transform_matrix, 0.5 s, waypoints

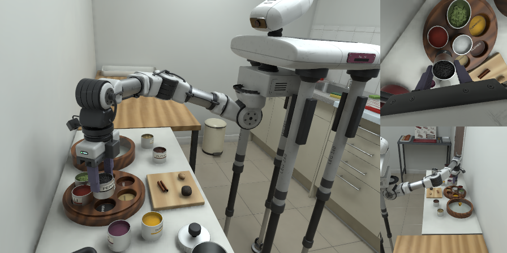R 810 233 105, -1 0 -100, -59 -81 0, 50. Base. Camera 827 805 485, -37 -85 -38, -93 37 7
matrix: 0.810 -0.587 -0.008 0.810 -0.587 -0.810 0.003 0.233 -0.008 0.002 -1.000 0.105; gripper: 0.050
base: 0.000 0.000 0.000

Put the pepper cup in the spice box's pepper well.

matrix: 0.810 -0.586 -0.008 0.808 -0.586 -0.810 0.003 0.236 -0.009 0.002 -1.000 0.060; gripper: 0.044
